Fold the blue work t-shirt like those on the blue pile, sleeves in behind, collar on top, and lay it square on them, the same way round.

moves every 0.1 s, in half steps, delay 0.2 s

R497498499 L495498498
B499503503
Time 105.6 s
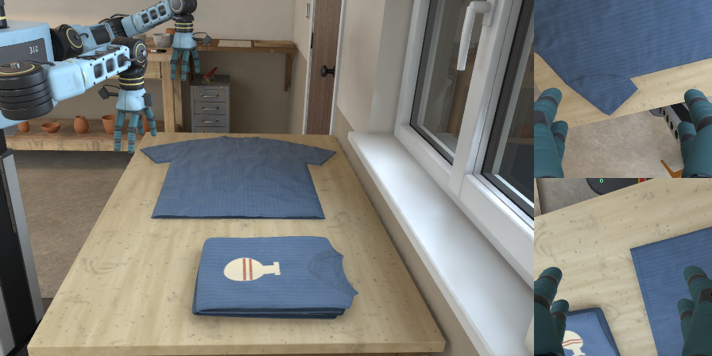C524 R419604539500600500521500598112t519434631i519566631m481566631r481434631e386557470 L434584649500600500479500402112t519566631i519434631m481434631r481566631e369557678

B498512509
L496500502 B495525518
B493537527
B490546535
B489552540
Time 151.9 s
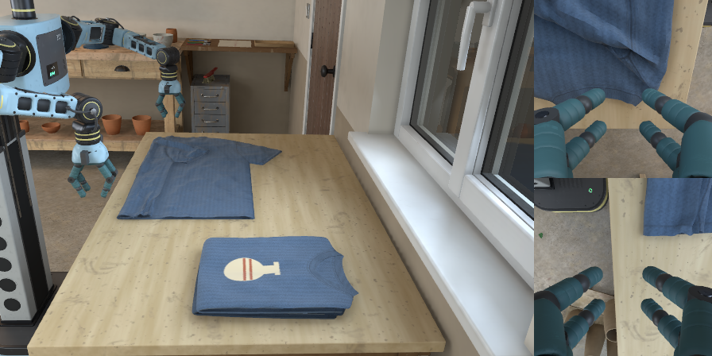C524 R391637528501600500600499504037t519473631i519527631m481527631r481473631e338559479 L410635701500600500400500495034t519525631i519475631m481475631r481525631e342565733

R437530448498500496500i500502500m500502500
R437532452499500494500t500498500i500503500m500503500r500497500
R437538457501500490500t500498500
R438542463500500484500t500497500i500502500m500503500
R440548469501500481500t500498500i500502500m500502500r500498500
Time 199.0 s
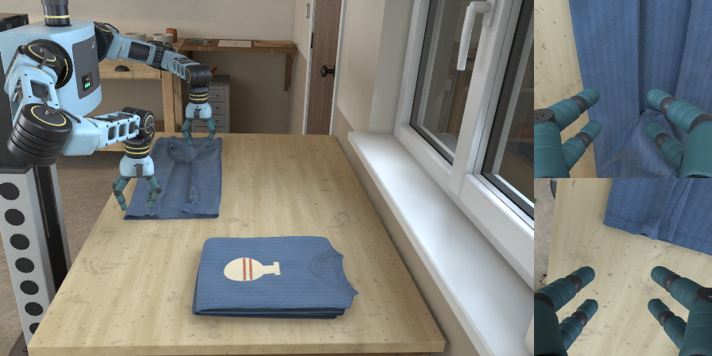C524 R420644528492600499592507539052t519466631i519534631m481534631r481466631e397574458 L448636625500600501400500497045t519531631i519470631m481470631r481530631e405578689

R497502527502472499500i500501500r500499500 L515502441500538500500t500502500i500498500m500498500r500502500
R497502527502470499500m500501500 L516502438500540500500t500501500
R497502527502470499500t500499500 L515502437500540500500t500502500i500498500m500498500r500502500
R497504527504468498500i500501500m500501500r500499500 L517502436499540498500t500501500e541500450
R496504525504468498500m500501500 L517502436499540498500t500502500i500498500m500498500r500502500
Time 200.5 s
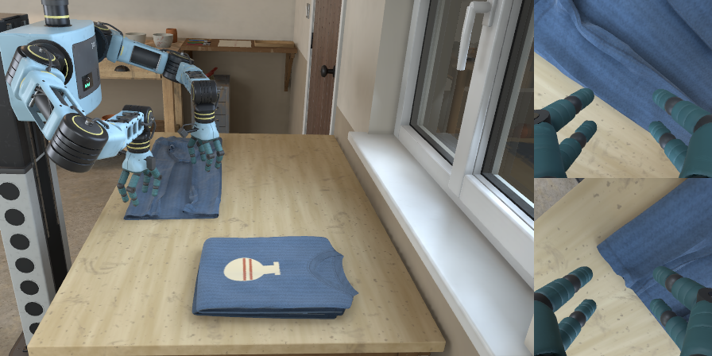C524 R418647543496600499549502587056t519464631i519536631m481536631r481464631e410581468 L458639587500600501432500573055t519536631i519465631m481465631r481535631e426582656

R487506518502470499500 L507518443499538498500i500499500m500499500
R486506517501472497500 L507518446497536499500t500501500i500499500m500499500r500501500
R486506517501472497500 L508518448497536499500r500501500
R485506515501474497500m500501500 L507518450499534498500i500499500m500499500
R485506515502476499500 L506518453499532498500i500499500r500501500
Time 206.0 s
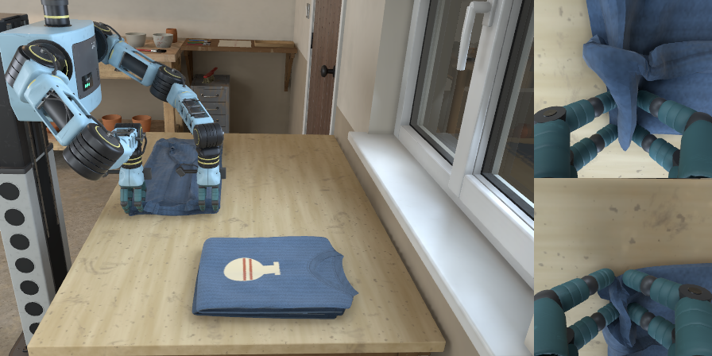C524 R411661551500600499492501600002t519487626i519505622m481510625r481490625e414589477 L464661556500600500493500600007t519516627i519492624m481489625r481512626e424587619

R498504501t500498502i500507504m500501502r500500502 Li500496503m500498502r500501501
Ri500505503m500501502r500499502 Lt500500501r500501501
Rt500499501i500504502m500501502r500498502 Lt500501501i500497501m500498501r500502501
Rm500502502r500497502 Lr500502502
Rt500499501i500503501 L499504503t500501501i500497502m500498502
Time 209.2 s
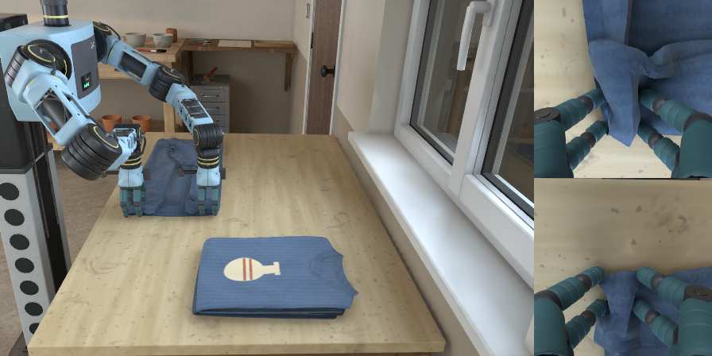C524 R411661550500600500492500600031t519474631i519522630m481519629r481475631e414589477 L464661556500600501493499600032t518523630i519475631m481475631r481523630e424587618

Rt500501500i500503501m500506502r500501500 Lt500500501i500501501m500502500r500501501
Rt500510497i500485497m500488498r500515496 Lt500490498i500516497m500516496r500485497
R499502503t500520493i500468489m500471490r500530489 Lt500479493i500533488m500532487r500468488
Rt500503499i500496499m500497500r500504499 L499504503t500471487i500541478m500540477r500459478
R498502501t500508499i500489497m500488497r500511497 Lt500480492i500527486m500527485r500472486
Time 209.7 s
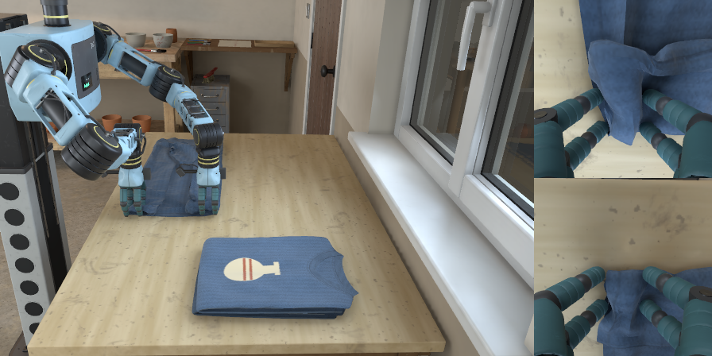C524 R411661551500600500492500600027t519479630i519522630m481521629r481481629e414589477 L464661556500600501493499600027t518522630i519479630m481482630r481521629e424587618

R497502499t500511497i500487495m500484494r500516494 Lt500490498i500513495m500516493r500482493
Rt500509498i500490497m500489497r500512496 L498502501t500495500i500506499m500509498r500490497
R498504501t500503501i500498501m500494499r500506499 Lt500498501i500503501m500505500r500494499
Rt500500501i500501501m500497500r500503500 L498504501t500499501i500500501m500503500r500496500
Rt500499501i500503502m500499501r500501501 Lt500500501i500499501m500501500r500498500
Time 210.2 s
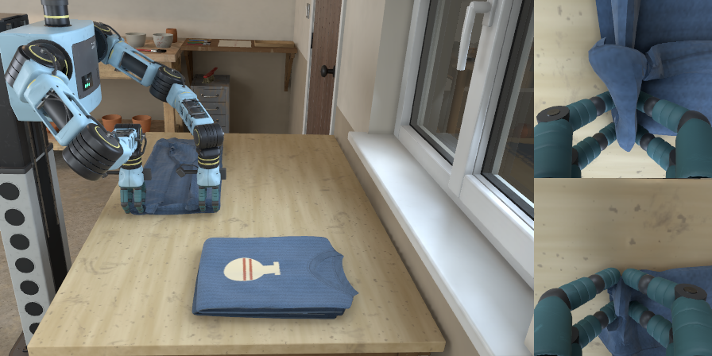C524 R411662551500600500492500600001t519490628i519507626m481511628r481491627e414589477 L464662556500600500493500600006t518513628i519490627m481491627r481512628e424587619

Lt500500501i500499501m500501500r500499500
Rt500498501i500504502m500501501r500499501 Lt500502501i500498501m500499501r500501501
Rt500495501i500507502m500505502r500495501 Lt500504502i500495502m500495502r500504502
Rt499493502i500508503m500508503r500492502 Lt500506502i500493502m500492502r500506502
Rt499494502i500508502m500509503r500492502 Lr500507502
Ri500507502m500510503r500494501 L497504504t500506502i500495501m500494501r500508502
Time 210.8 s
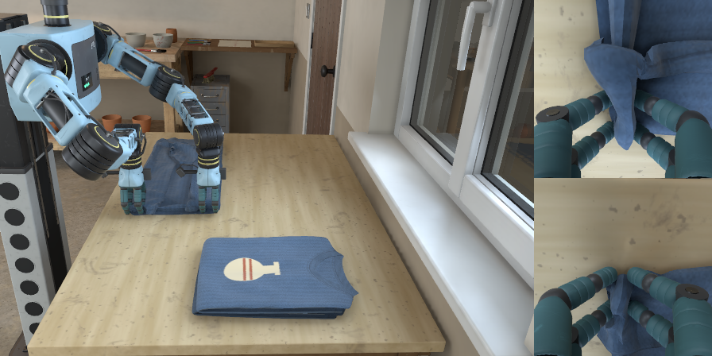C524 R411662550501600500492500600011t519486630i519513629m481511628r481487630e414589477 L464661556500600500493500600012t518514629i519486630m481486630r481513629e424587618

Rt501500500i500503501m500506503r500499500 Lt500503502i500498501m500500501r500504502
R499504503t500507498i500492498m500496500r500509497 Lt500495499i500510497m500512496r500491498
Rt500513495i500483493m500487495r500519493 Lt500487495i500523491m500524490r500479491
R498502501t500516493i500476489m500479491r500525489 Lt500481491i500530484m500530484r500472485
Rt500514493i500479489m500478489r500523488 Lt500483492i500526485m500526485r500474485
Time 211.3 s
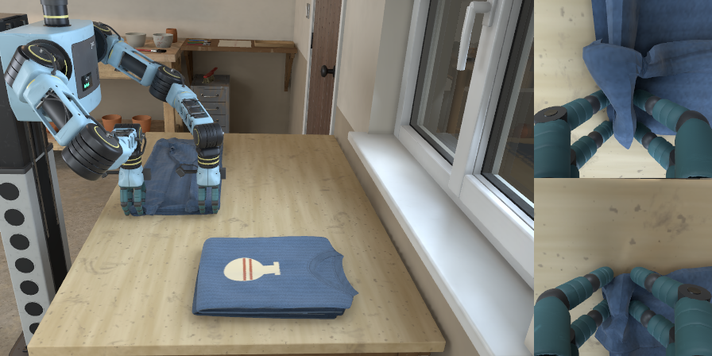C524 R411662551500600500492500600010t519486630i519512629m481512629r481486630e414589477 L464661556500600501493499600010t518513630i519487629m481487630r481512629e424587618

R497504499t500515493i500478487m500475486r500525486 Lt500481491i500528483m500528483r500472483
Li500528482m500529482
Rt500514493i500479488m500477487r500524487
Ri500480489m500478488r500523488 Lt501482491i500527483m500527483
Rt500513494i500481490m500479489r500522488 L498504501t501483492i500527484m500527484r500473484
Rt500516492i500477486m500475485r500526484 Lt500480490i500530481m500530481r500470481
Rt500521488i500470479m500468478r500532477 Lt500478488i500533477m500533477r500467478
Rt500522487i500469478m500467477r500533476 Lt500478487m500533476r500467477
Li500534476r500466476
hold
Rr500533476
Lm500534476
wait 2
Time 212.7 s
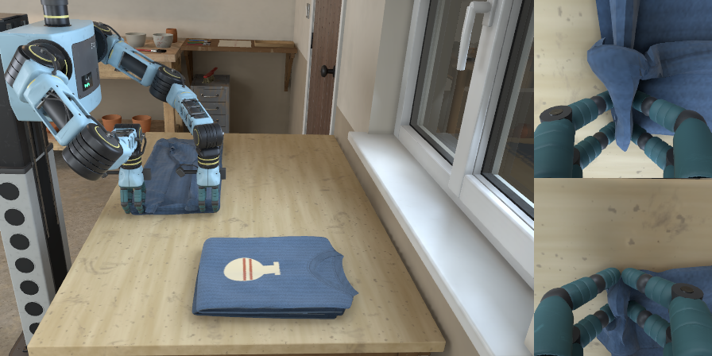C524 R411662551501600500492500600000t519490628i519506628m481508628r481491628e414589477 L464662556500600500493500600004t518510628i519490629m481491629r481509628e424587619

hold
R497492504 L498494505
R498480508 L499480510
R499466514 L499468514
R497456520501502502500 L498456517
R496450523 L495450521
R496446523 L496446523498502501500
R497442524500502500500 L496442523
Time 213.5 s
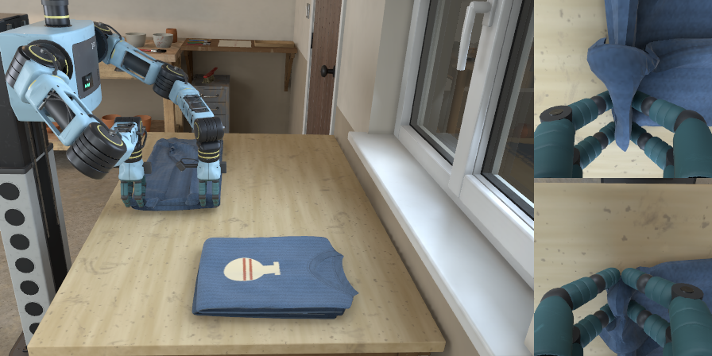C524 R411656553500600500493500600000t519490628i519506628m481508628r481491628e415589478 L464656558500600500493500600004t518510628i519490629m481491629r481509628e426586622

R498438526 L497438524
R496436530 L497434527
R496432530498502501500 L497430527
R497430531 L496428530500502500500
R495428532500502500500 L496426530e511470533
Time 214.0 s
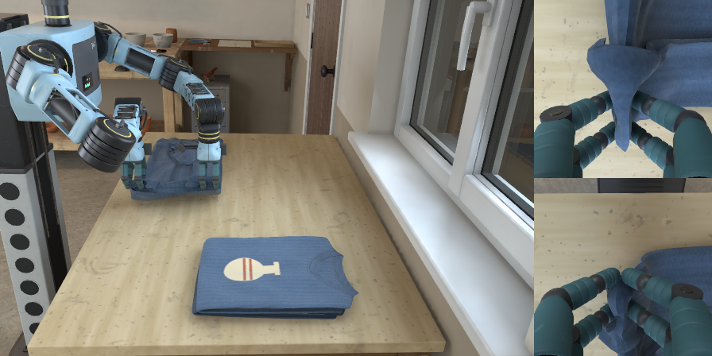C524 R411644558500600500494500600000t519490628i519506628m481508628r481491628e420587482 L464644563500600499494501600004t518510628i519490629m481491629r481509628e429583630

R496426534 L496426530e511464533
R495424532500502500500 L496424530
R497424531e535464547 L494424531501502502500
R495424532e539446545 L497424531
R496426534e539434545 L496424530
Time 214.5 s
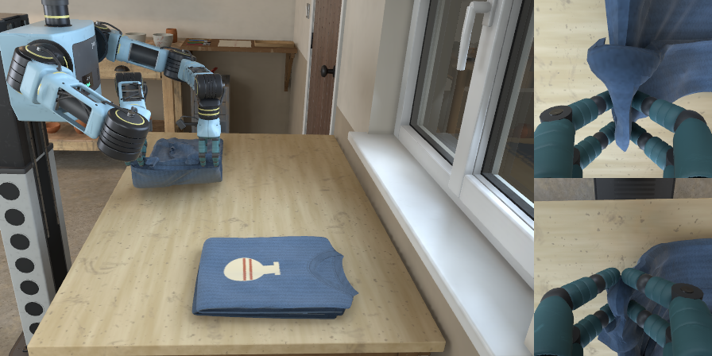C524 R410628564499600500495500600000t519490628i519506628m481508628r481491628e426584490 L463629569500600499495501600004t518510628i519490629m481491629r481509628e431576638

R495428532500502500500e534428541 L496426530
R496430530e528432537 L494428526
R495430528e522430536 L496432525
R496434525e516432530 L495434523
R496438525e513442532 L495438523e501466518
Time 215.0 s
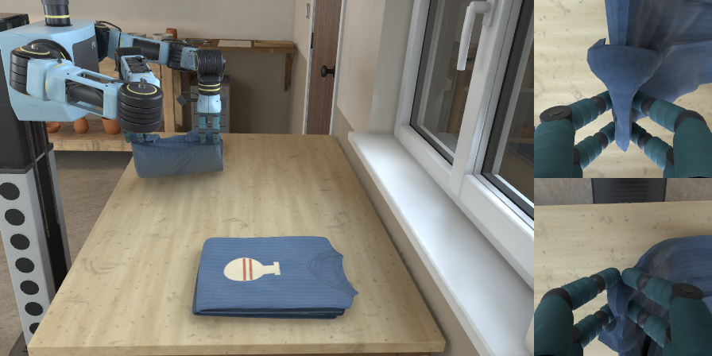C524 R410615570500600500496500600000t519490628i519506628m481508628r481491628e434571499 L463615574500600499495501600004t518510628i519490629m481491629r481509628e432570644

R496442523 L495440521e501456518
R496446523 L495446521e502452515
R495450521e504460523 L496450518e500452516
R496456518e501450518 L495454516e497456515
R495460516e501452513 L496458514e495464512
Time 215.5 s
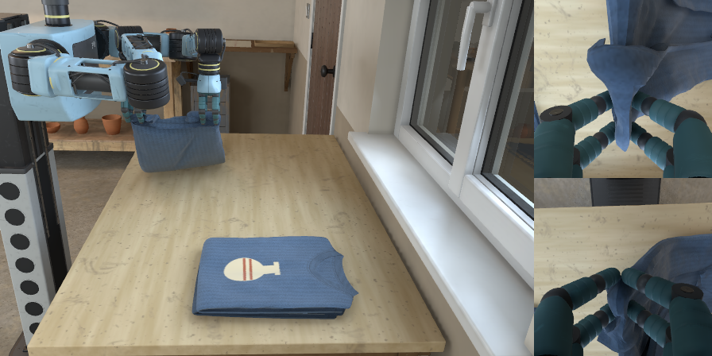C524 R410601576500600500496500600000t519490628i519506628m481508628r481491628e437559505 L462601579500600499495500600004t518510628i519490629m481491629r481509628e432562648

R496466514 L495464512
R496476509 L497476506
hold
hold
hold
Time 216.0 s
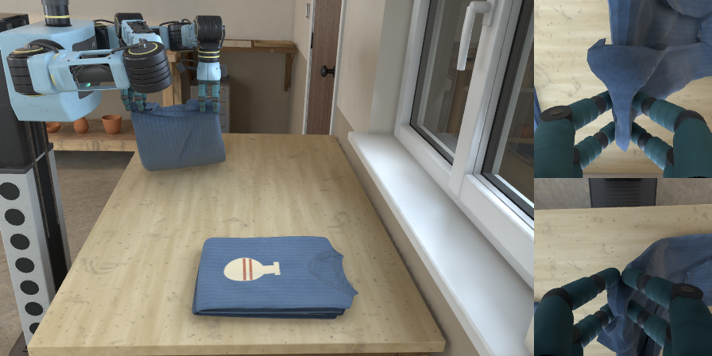C524 R409594579499600500496500600000t519490628i519506628m481508628r481491628e437551509 L462594582500600500496500600004t518510628i519490629m481491629r481509628e432555650

L497498499
hold
hold
hold
hold
hold
hold
L497498499
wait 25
B500502500
B500509500
B500521500
B500534500
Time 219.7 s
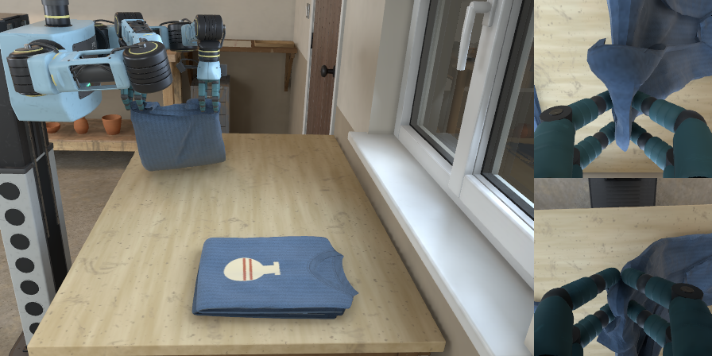C524 R409593579499600500496500600000t519490628i519506628m481508628r481491628e437551509 L462594582499600500495500600004t518510628i519490629m481491629r481509628e432555650

B500546500
B500555501
B500560501
B500561501
B499558500
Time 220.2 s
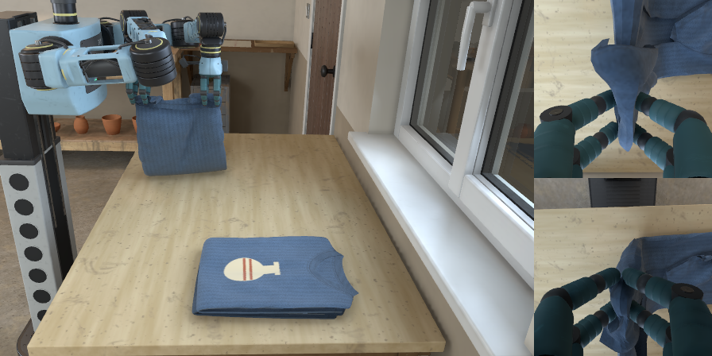C524 R409593594499600500496500600000t519490628i519506628m481508628r481491628e436551529 L461593597500600500496500600004t518510628i519490629m481491629r481509628e431555670

B499552500
B500544500
B500534501
B500521500
hold
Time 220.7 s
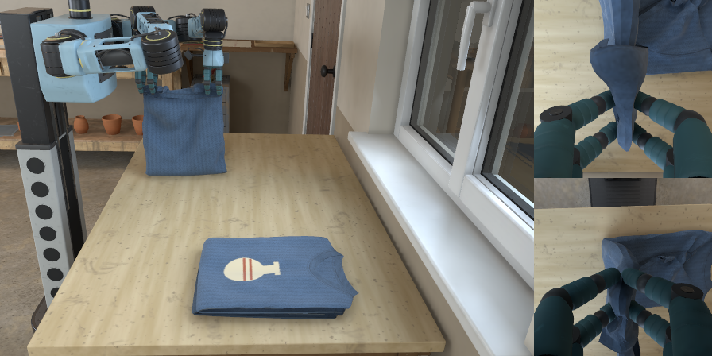C524 R407593625499600500496500600000t519490628i519506628m481508628r481491628e435551557 L460593628500600499495501600004t518510628i519490629m481491629r481509628e430555698

hold
hold
hold
hold
hold
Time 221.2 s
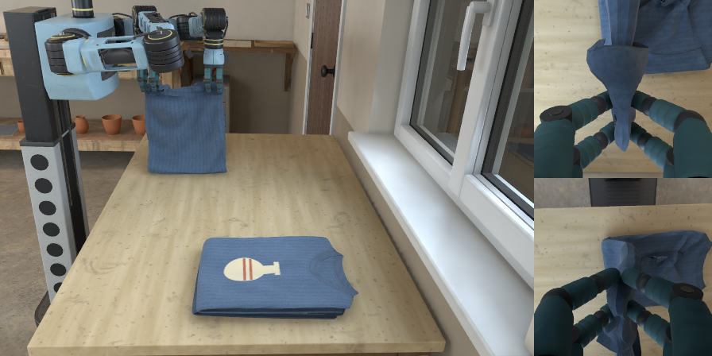C524 R407593631499600500496500600000t519490628i519506628m481508628r481491628e435551562 L460593634500600500495500600004t518510628i519490629m481491629r481509628e429555703

hold
hold
hold
hold
hold
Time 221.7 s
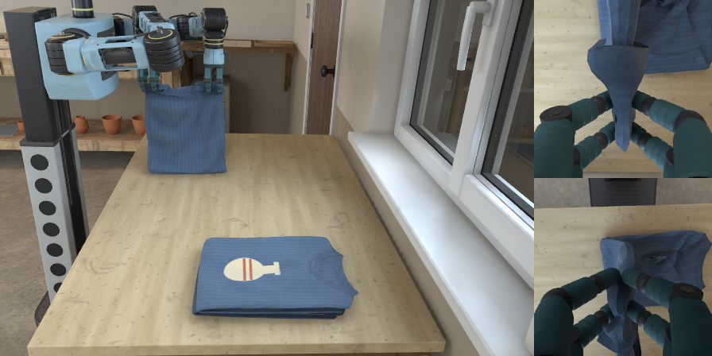C524 R407593632499600500496500600000t519490628i519506628m481508628r481491628e435551562 L460594635499600499495501600004t518510628i519490629m481491629r481509628e429555703

hold
hold
hold
hold
hold
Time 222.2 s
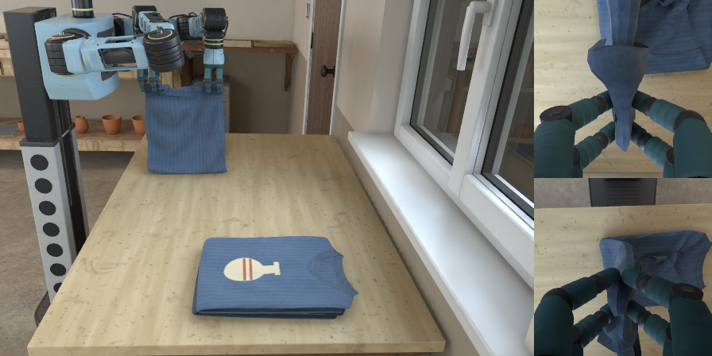C524 R407593632499600500496500600000t519490628i519506628m481508628r481491628e435551562 L460594635499600500495500600004t518510628i519490629m481491629r481509628e429555703

hold
hold
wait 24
R497506506 L498506508
R496514514 L497512515
R495520523502500499500 L496520523502500499500
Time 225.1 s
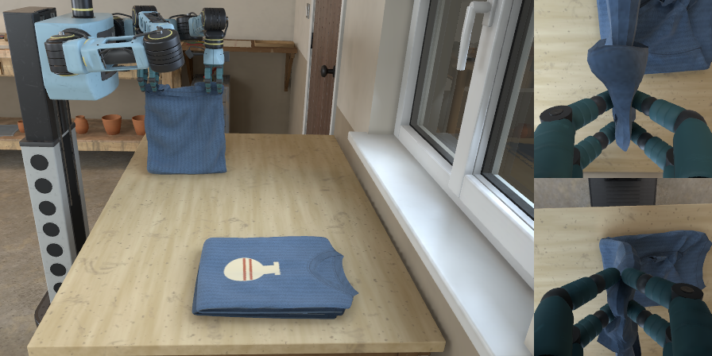C524 R407593632499600500496500600000t519490628i519506628m481508628r481491628e435551562 L460594635499600500495500600004t518510628i519490629m481491629r481509628e429555703

R495524528 L497524527
R494528531 L494528531503502501500
R494532531503502501500 L495532532503502501500
R493534533 L494534535
R494538535504502500500 L496536539503502501500
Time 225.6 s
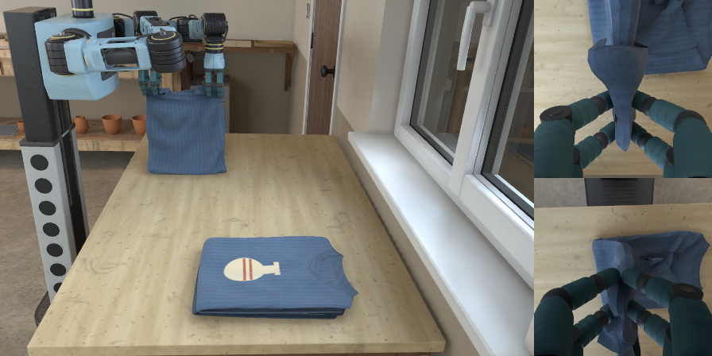C524 R407598636500600501496499600000t519490628i519506628m481508628r481491628e435553566 L460598639500600500495500600004t518510628i519490629m481491629r481509628e429557707

R494540540 L495540541504502500500
R495542541 L494542542
R494546542504502500500 L495546544504502500500
R492548543 L494548547
R493550545504502500500 L494550547504502500500
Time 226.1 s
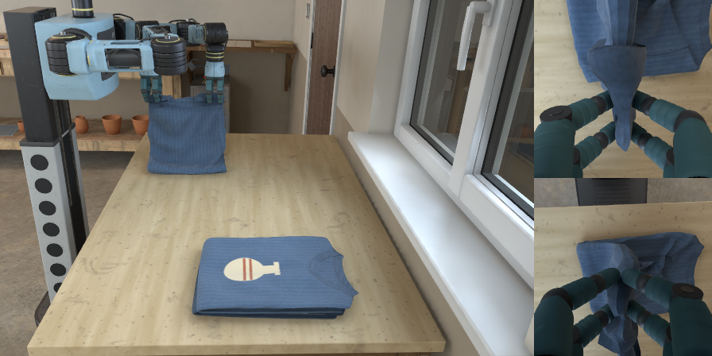C524 R406607645499600502497498600000t519490628i519506628m481508628r481491628e436556573 L459607648500600503497497600004t518510628i519490629m481491629r481509629e426561714

R494552547504500500500 L494552547504502500500
R492554548506500499500 L493554550504502500500
R492558548506502499500 L493556550504502500500
R492558548506502499500 L494558551504502500500m500533476
R495560549 L493560550505502502500e478516530
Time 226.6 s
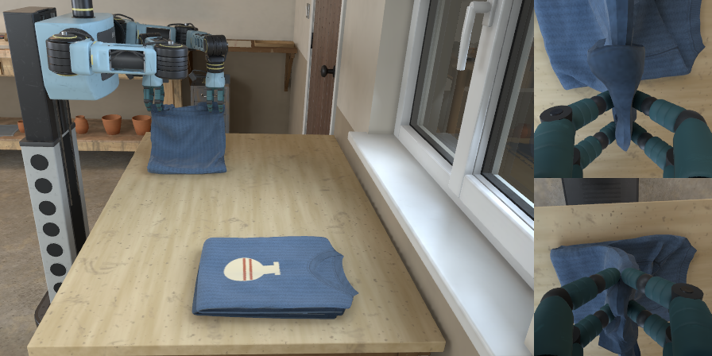C524 R405618655499600505498495600000t519490628i519506628m481508628r481491628e435562581 L458618659500600505498495600004t518511628i519491629m481491629r481510629e422566722

R494558547506502499500 L495558549505502502500e479514528
R494558547 L495558549e480514525
R494556542507500501500 L494556547504500500500e478516526
R494554542 L495554544506500499500e480514522
R494550540507500501500 L493552541
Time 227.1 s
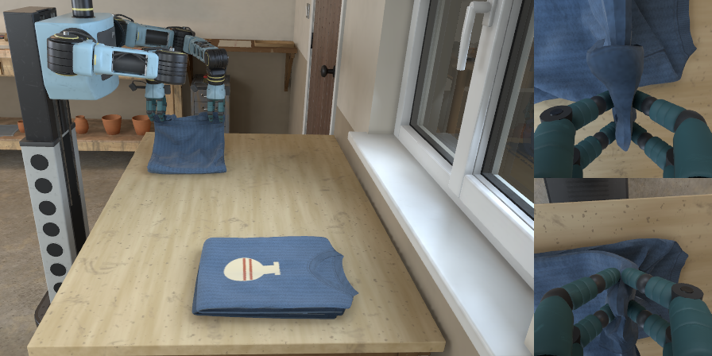C524 R405630665500600508499492600000t519490628i519506628m481508628r481491628e433568590 L458630669499600508499492600004t518511628i519491629m481491629r481510629e418570728

R494548538 L494548538
R494546535 L494546538504500500500
R493544533504500500500 L494542535
R495540532 L495540532504500500500
R495538528504500500500 L496536530
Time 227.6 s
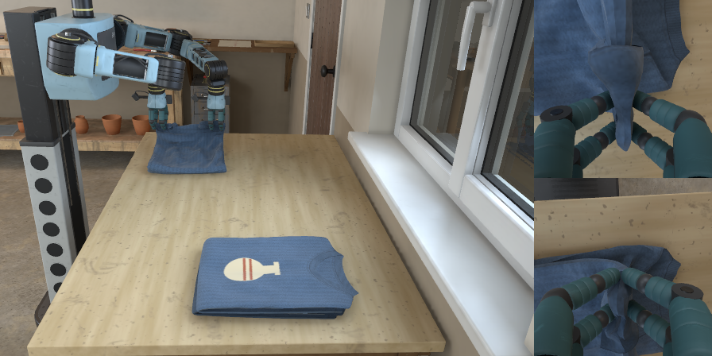C524 R404641674499599511499489599000t519490628i519506628m481508628r481491628e429573596 L457641678499599511500489599004t518511628i519491629m481491629r481510629e414573733

R496534525 L497534527
R496532523504500500500 L496530525504500498500
R495528521 L496528523
R496524518 L495524519
Lt500477487
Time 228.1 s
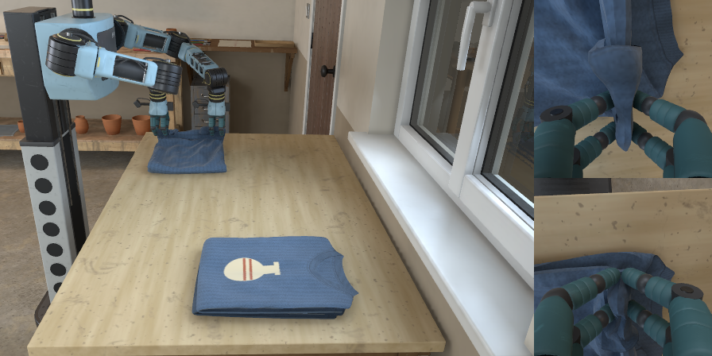C524 R403649680499599513499487599000t519490628i519506628m481508628r481491628e426578601 L457649685500599513499487599004t518511628i519491629m481491629r481510629e411575735

L498506505
hold
L499500498
hold
hold
hold
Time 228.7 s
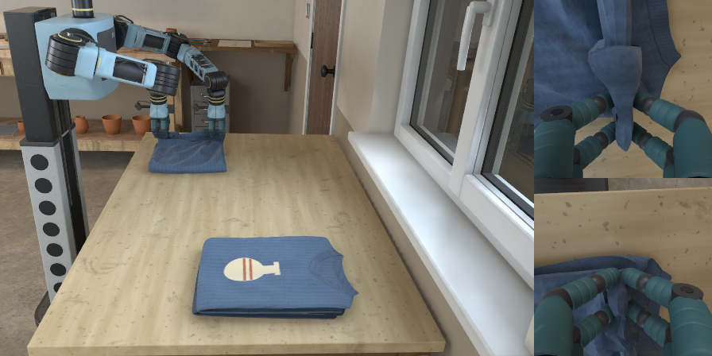C524 R403651682499599513499487599000t519490628i519506628m481508628r481491628e424580603 L456651687500599513499487599004t518511629i519491629m481491629r481510629e410576736

hold
R498500496
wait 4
R499502498e501494502 L497502499501500502500
R497508499502502499500r500533477 L498506501
R498510501t500521488i500471479m500469478r500532478 L496510502
R496510502t500519490i500473482m500471481r500530481 L498510501t500478488i500532478m500532477r500467477
R496508502t500517491i500475484m500473483r500527483 L496508502502502499500t500480489i500530480m500530480r500469480
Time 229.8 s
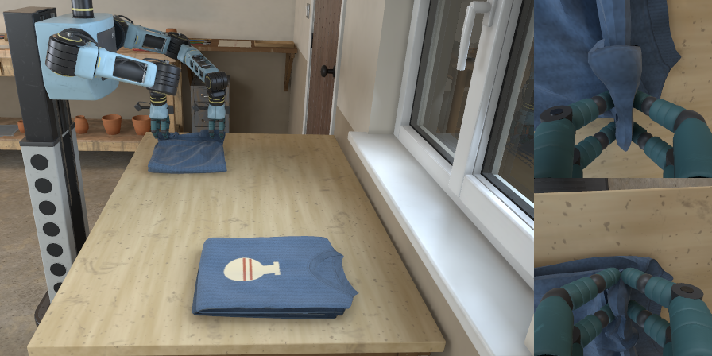C524 R403652682500599514500486599000t519490628i519506628m481508628r481491628e424579603 L456652687499599514499486599004t518511629i519491628m481491629r481510629e410576736

R496506502t500516492i500476486m500475485r500526485 L499506503t500480490i500529481m500529481r500470481
Rt500512495i500483491m500481490r500519490 L497502504t500486494i500522488m500522488r500477488
R498500501503500501500t500501500i500499500m500497499r500504499 L499500503503500501500t500498500i500505498m500505498r500494498
R496500502t500493502i500510503m500508502r500492502 L499498503t500506502i500493502m500493502r500507502
R496500502504500500500t500489502i500515503m500512502r500488502 L499498503503500501500t500510502i500488502m500488502r500511502
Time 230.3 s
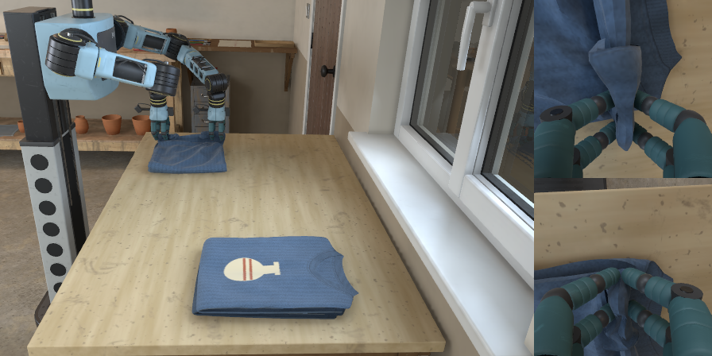C524 R403654683500599514500486599000t519490629i519506628m481509629r481491629e424580604 L456654688499599514500486599004t518511629i519491629m481491629r481510629e410577736

R497498504t500489502i500515503m500512502r500487502 L498498501503500501500t500510501i500488502m500488502r500511501
Ri500509501r500491501 L496498502i500491501m500490501r500508500
R499498503503500501500t500496500i500505500 L496498502504500500500m500495500
R499498503t500496500i500504500m500505500r500496500 L497498504t500504500i500496500m500496500r500504500
R499498503504500500500 L499498503t500503500
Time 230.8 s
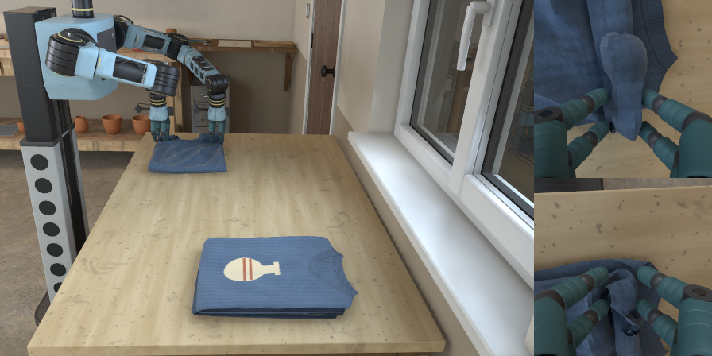C524 R403654684500599516500484599027t519478631i519522631m481522631r481478631e424580604 L456654689499599516500484599028t518523631i519478631m481477631r481522631e410577736

Rt500496500i500505500m500505500r500495500 L499496503502500499500t500504500i500496500m500496500r500505500
R496498502 L499496503503500501500
R497498504502500499500t500495500i500505500m500505500r500495500 L497496504t500505500i500495500m500495500r500505500
R497496504503500501500 L497496504504500500500
R497496504504500500500t500495500i500505500m500505500r500495500 L497496504t500505500i500495500m500495500r500505500
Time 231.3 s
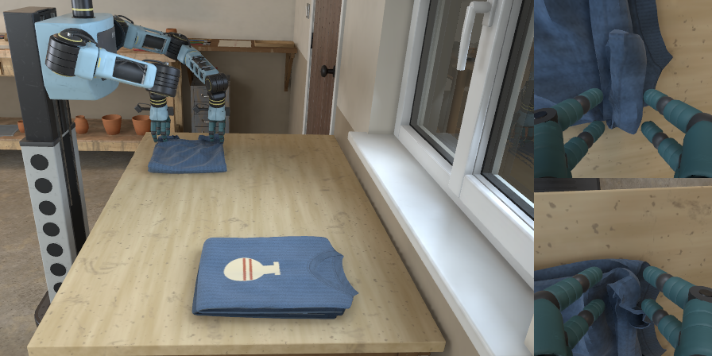C524 R403653685499598518500482598038t519473631i519527631m481527631r481472631e424580603 L456653690499598518500482598038t518527631i519473631m481473631r481528631e410576736

R499496503 L497496504i500496500
R499496503t500495500i500505500m500505500r500495500 L496496502503500501500t500504500i500495500m500495500r500505500
R499494503503500501500i500504500 L497494504503500501500t500503500i500496500m500496500
R497494504
L498494501502500499500
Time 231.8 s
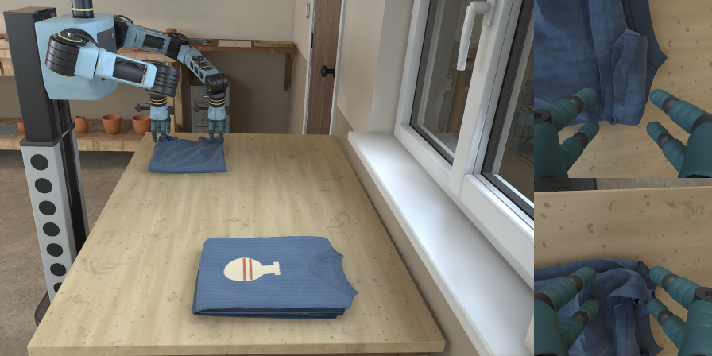C524 R403653686500598520500480598051t519466631i519533631m481534631r481467631e424580604 L456653691499598520500480598051t518534631i519467631m481467631r481533631e410576736

R498496501502500499500
hold
hold
hold
R501496493i500499500m500499500r500501500 L498496492i500501500m500501500r500499500
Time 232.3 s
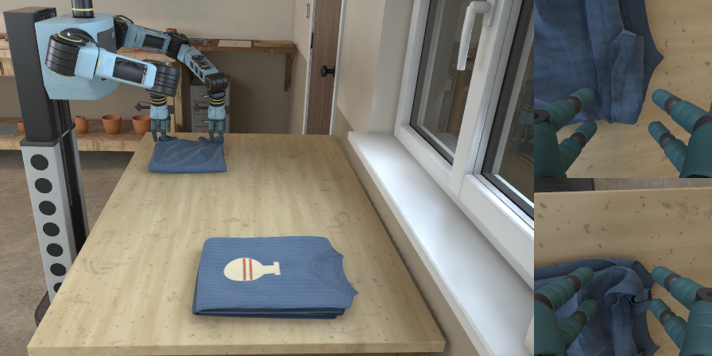C524 R403652687500598521500479598054t519464631i519535631m481535631r481465631e424580604 L456652691499598521500479598054t518535631i519465631m481465631r481535631e410576736

R502492487497500499500t500507500i500490499m500490499r500510499 L498494485498500501500t500494499i500510499m500510499r500490499
R503490485496500500500t500505500i500495500m500495500r500505500 L498492480497500499500t500495500i500505500m500505500r500495500
R504492482496500500500t500505500i500495500m500495500r500505500 L499492478496500500500t500496500i500505500m500506500r500495500
R504494482496500500500t500504499i500495499m500494499r500506499 L499494478495500498500t500487497i500519495m500519495r500481495
R505494484496500500500t500512498i500483496m500482496r500518496 L497496479t500495500i500504500m500504500r500496500
R505496484496500500500t500503500i500496500m500496500r500504500 L498496480496500500500t500499500i500501500m500502500r500499500
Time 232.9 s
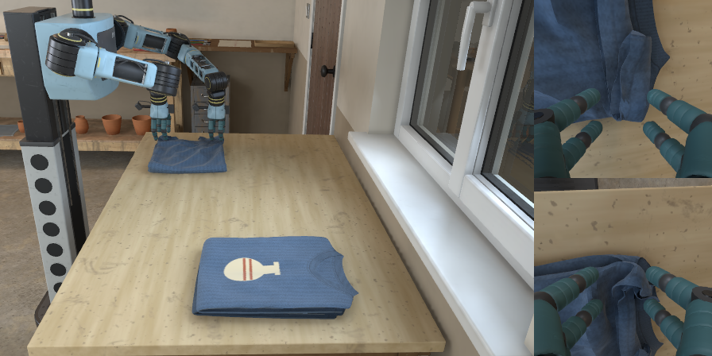C524 R404651684499598519500481598042t519470631i519529631m481529631r481471631e425580602 L456651689499598519500481598042t518530631i519472631m481472631r481528631e410576735

R503496485496500500500t500510498i500485496m500486496r500514496 L498496480496500500500t500495500i500508499m500508499r500493499
R503498485495500498500t500501501i500502502m500503502r500497502 L499498482496500500500t500498501i500500501m500499501r500500501
R506498485495500498500t500506499i500493499m500492498r500508498 L497498481496500500500t500494499i500509498m500509498r500491498
R506500485495500498500t500500501i500504502m500504502r500496502 L497500481t500499501i500498502m500498502r500502502
R506500485496500500500t500505499i500492498m500492498r500508498 L497500481496500497500t500494499i500508498m500509498r500492498
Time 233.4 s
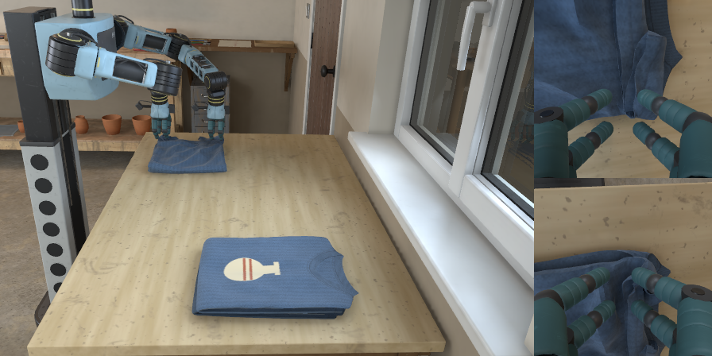C524 R405650682499599516500484599019t519480630i519516629m481516629r481484629e426579601 L456651685499599516500484599023t518521630i519482629m481482630r481518629e411576734

R506502485t500501501i500502502m500502502r500497502 L497502481496500497500t500498501i500499502m500499502r500501502
R507504484496500500500t500505499i500492498m500492498r500508498 L497504481496500500500t500494498i500509497m500510497r500491497
R507508484t500501501i500501502m500502502r500498502 L498508483496500500500t500498501i500499502m500498502r500501502
R507510484t500506498i500491497m500491497r500509497 L498510485t500494498i500508497m500509497r500492497e507500492
R505512488497500499500t500502501i500501502m500501502r500499502 L498510488497500499500t500499502i500499502m500498502r500501502
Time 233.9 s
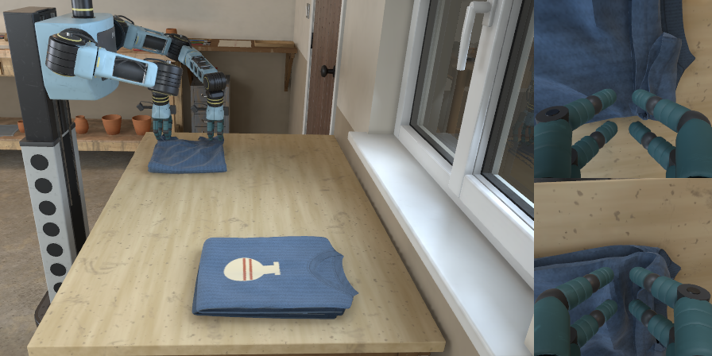C524 R406651678499599513500487599011t519485630i519513629m481512629r481488629e426578600 L456651681499599513500487599011t518515630i519488629m481489629r481513629e412577733

R504512491497500499500t500507498i500489496m500489496r500511496 L499510489497500499500t500495498i500509497m500509496r500491497
R502514495t500499502i500503502m500504502r500496502 L496514493t500486494i500521490m500521489r500479490
R500516496m500504502r500496502 L498516496t500501501i500497502m500496502r500503502
R498518496 L498518496
R499522498t500499500 L499518498
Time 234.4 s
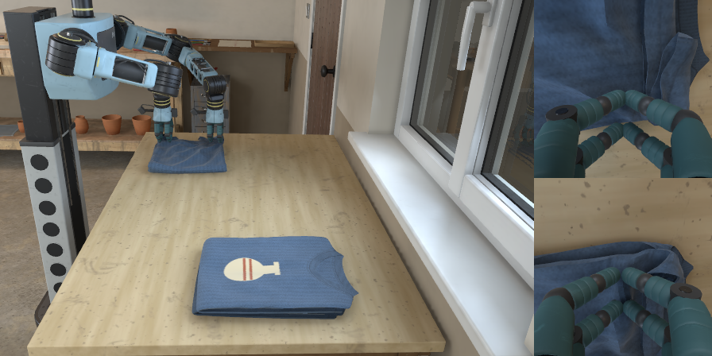C524 R408654677500599511500489599003t519489630i519508629m481509629r481491629e426579599 L455654679499599511500489599000t518508628i519496627m481495628r481506628e413578732

R499524498 L499520498m500496501
R497524499i500501500 L497522499
R496518497 L497516499
Rr500499500 Li500499500
Rm500501500
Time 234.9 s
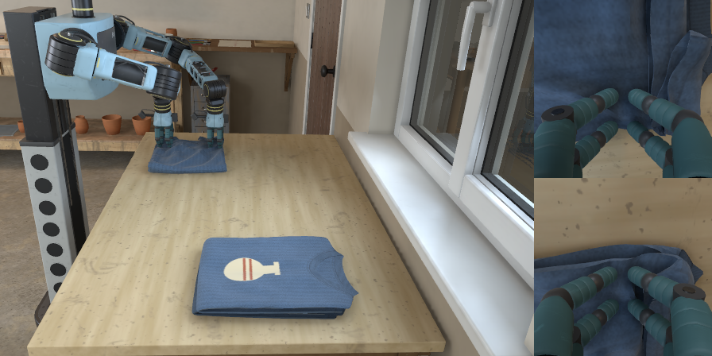C524 R408658677500599511500489599009t519487631i519512631m481513631r481488631e425581599 L456659679499599511500489599008t518513631i519488631m481487631r481512631e413580731

R499502498r500498500 Lr500501500
hold
Li500498500
hold
Rr500497501 Lr500502500
hold
R499500498t500499501
Rr500497502
hold
Rt500497500i500503500m500504500r500494501 Lt500503500i500495501m500496501r500504501
R498500501500498500500r500494501 L498500501
R497500504t500494500i500505500m500507500r500491501 L497500504t500505500i500492501m500493501r500507501
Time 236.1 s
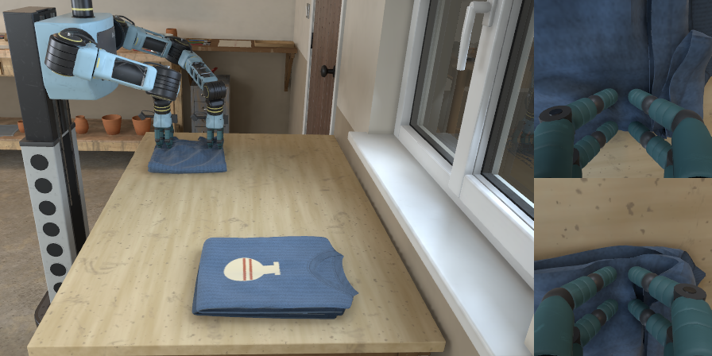C524 R407659677500599511500489599010t519486632i519513631m481513631r481487631e425582600 L456659679499599511500489599009t518513631i519487631m481487631r481513631e412580731

R498500505t500494500m500507500r500491501 L498500505i500493500m500493500r500506500
R498500505t500492500i500505500m500506500r500489501 L498500505t500505500i500490500m500491500r500508500
R498500505m500502500r500490500 L498500505m500492500r500507500
R497498504503500501500t500493499i500505500m500503500r500489500 L498500505t500505500i500490500m500490500r500508500
R497500504 L497498504m500491500
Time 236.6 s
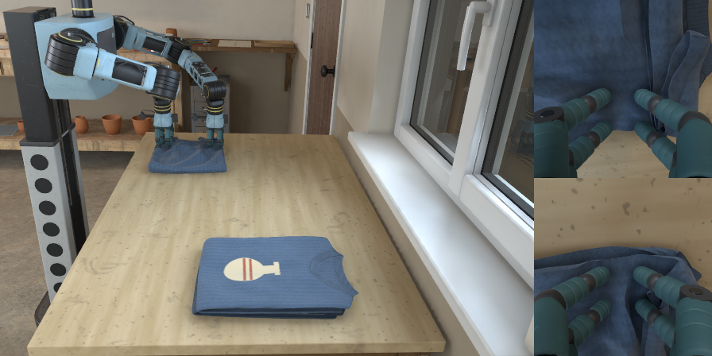C524 R407659678500599511499489599024t519478631i519518631m481521631r481479631e425582601 L456659680499599511500489599024t518519631i519479631m481480631r481521631e412580732

R498500505t500493500i500506500m500504500r500490500 L497498504t500505500i500491500m500490500
R498500505 L497500504r500501500
R498498505t500494500i500506500m500505500r500491500 L498500505t500505500i500492500m500492500r500501500
R498498505503500501500i500504500 L497500506t500503500i500494501
R498500505t500494500i500505500m500505500r500491500 L498498505t500504500i500492501m500493501r500503500
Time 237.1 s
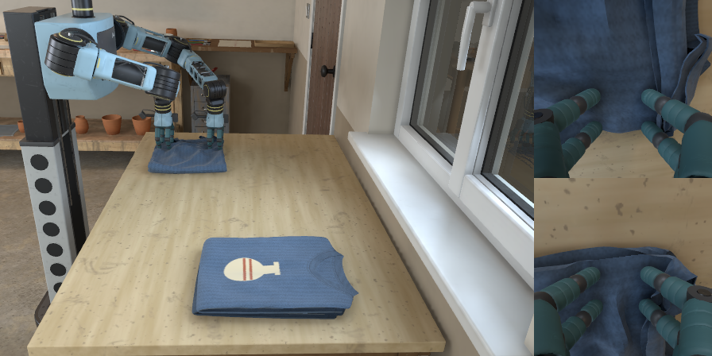C524 R407659679499599512499488599038t519470631i519525631m481525631r481470631e424582601 L455659682499599511500489599039t518525631i519470630m481470630r481527631e411580733

R498500505 L498500505
R497500504t500495500i500505500m500505500r500492500 L498500505t500505500i500493500m500493500r500505500
R497498504502500499500 L498500505
R498498505t500495500i500505500m500505500r500492500 L497498504t500505500i500493500m500493500r500506500
R498500505r500494501 L497498504m500495500r500504500
